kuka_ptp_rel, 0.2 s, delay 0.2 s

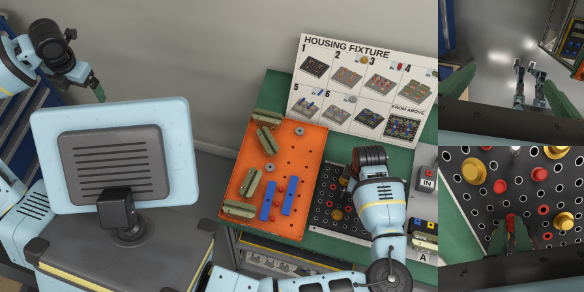R joints 121 69 -95 93 91 -88 -65, 508 -459 52, 0 0 -100, -100 2 0, 12. L joints 7 134 51 99 135 -101 41, 414 293 361, 0 0 -100, 0 -100 0, 110. Torso joints 386. Base. Camera -37 -343 1294, 40 22 -89, 35 -93 -8

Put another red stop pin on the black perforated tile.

R: PTP_REL {A1 -0.50, A2 0.03, A3 -0.06, A4 0.14, A5 -0.21, A6 0.52, A7 0.12}
R: GRIP(0.0)
